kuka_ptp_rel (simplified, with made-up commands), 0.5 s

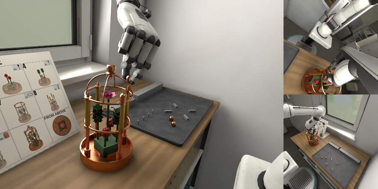R joints 8 21 83 -32 139 134, 525 15 250, 12 26 -96, -94 34 -2, 4, tips 22 49 176, 23 83 178, 9 64 89, -15 61 79, -31 60 72. Torso joints 466. Base. Camera 228 486 412, 44 -82 -36, -86 -50 11

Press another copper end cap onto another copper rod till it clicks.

PTP_REL {A1 -0.07, A2 0.09, A3 1.42, A4 1.82, A5 -2.71, A6 1.45}
GRIP(0.0)
SET_thumb({thumb_x -0.6, thumb_y 2.0, thumb_z -0.1})
SET_index({index_x 0.1, index_y -2.4, index_z 0.0})
